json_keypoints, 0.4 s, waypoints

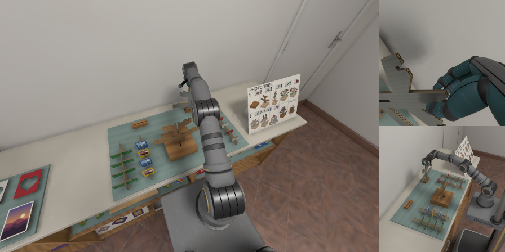R 702 -176 216, 1 -34 -94, 100 1 0, 18, tips 12 24 105, 18 54 106, 3 54 106. Base. Head -23 51. Camera 10 128 745, 58 -25 -78, -39 -92 0
{"arm": {"points": [701.3, -135.6, 329.1, 683.3, -176.3, 216.1, 720.8, -176.0, 216.2], "thumb": [12.2, 24.2, 105.2], "index": [18.0, 54.4, 105.6], "middle": [3.0, 54.1, 105.7]}, "base": [0.0, 0.0, 0.000], "head": [-0.405, 0.888]}

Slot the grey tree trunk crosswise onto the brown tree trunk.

{"arm": {"points": [701.3, -135.4, 327.3, 689.3, -176.0, 214.3, 714.8, -175.8, 214.4], "thumb": [12.2, 32.2, 105.2], "index": [18.0, 48.4, 105.6], "middle": [3.0, 48.1, 105.7]}, "base": [0.4, 0.4, 0.001], "head": [-0.403, 0.887]}
